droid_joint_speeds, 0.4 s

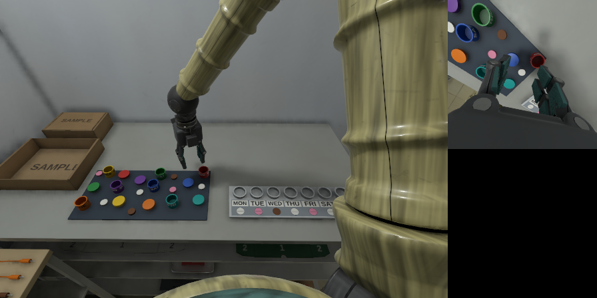R joints 145 13 19 118 -37 -37 40, 639 -142 128, -1 1 -100, 0 -100 -1, 54. Torso joints 634. Base. Head -24 42. Camera 126 -35 638, 67 -31 -67, -41 -91 0

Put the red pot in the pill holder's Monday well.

[-0.14, 0.04, -0.17, -0.01, -0.10, 0.17, -0.08, 0.51, 0.001, 0.000, 0.000, 0.000, 0.00, 0.00]
